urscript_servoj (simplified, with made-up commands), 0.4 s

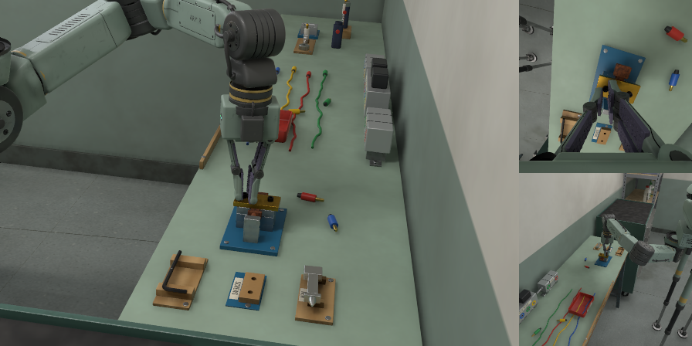R joints -61 109 78 114 -112 -92 24, 650 1 75, 0 0 -100, 98 17 0, 8. Torso joints 569. Base. Camera 691 -896 543, -2 90 -44, 100 5 6
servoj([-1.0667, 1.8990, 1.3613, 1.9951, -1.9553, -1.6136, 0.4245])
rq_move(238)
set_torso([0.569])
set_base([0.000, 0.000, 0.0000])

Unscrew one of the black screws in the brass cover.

servoj([-1.0715, 1.9135, 1.3730, 1.9782, -1.9658, -1.6034, -0.5076])
rq_move(243)
set_torso([0.568])
